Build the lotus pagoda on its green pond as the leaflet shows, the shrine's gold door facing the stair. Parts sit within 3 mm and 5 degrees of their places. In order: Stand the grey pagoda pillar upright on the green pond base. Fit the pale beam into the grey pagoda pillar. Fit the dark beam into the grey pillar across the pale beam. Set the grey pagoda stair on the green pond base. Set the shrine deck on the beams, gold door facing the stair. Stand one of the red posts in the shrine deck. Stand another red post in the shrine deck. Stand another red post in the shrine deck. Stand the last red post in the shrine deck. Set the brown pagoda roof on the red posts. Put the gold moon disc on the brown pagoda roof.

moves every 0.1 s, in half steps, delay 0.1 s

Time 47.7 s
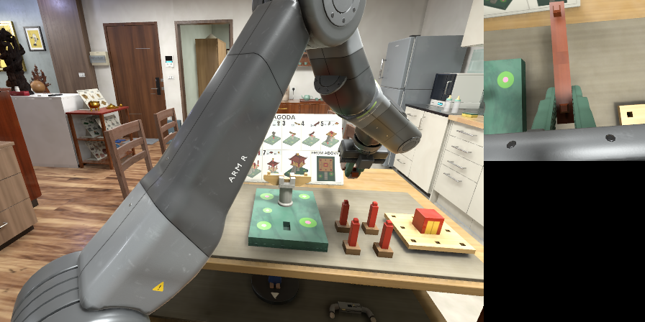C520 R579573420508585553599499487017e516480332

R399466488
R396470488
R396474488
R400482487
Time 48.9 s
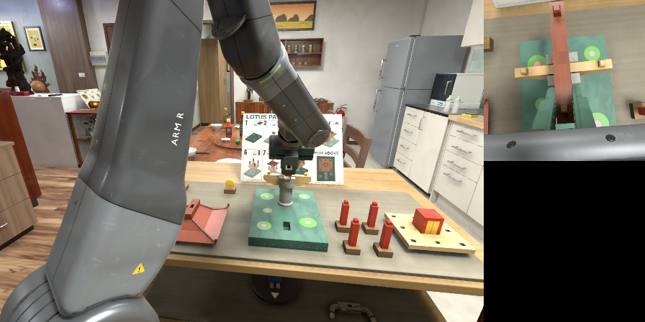C520 R533570414508585553599499487017e489463324

R496500498
hold
hold
hold
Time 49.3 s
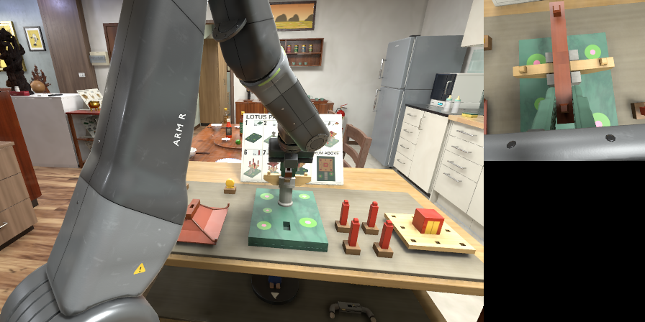C520 R533571414508585553599499487017e489464324

R500502500501500502500
R500506500
R499510498
R497508500
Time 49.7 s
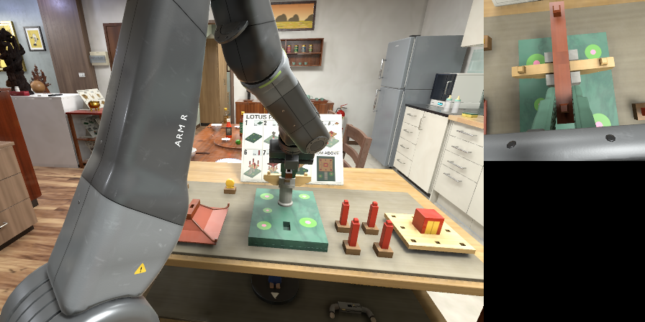C520 R533573414507585553599500487017e490464325

R497508500
R499508498
R499508498
R499508498
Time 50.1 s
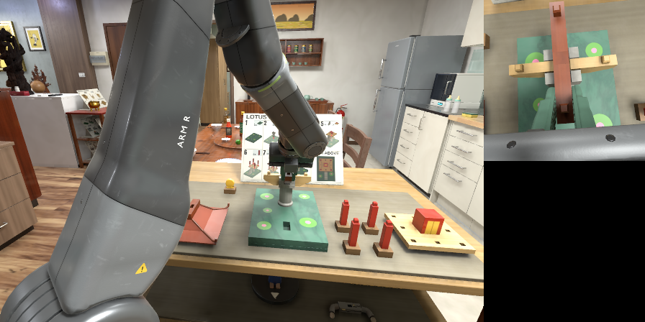C520 R533575414507585553599500487017e491465326

R499508498
R498508497
R496508498
R497508500
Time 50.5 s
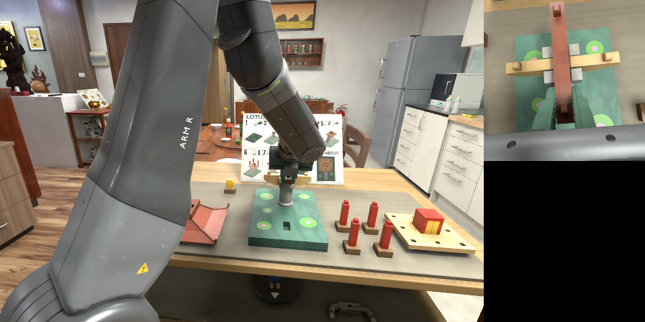C520 R533577414507585553599500487017e492465327

R499508498
R499510498
R499508498
R499508498
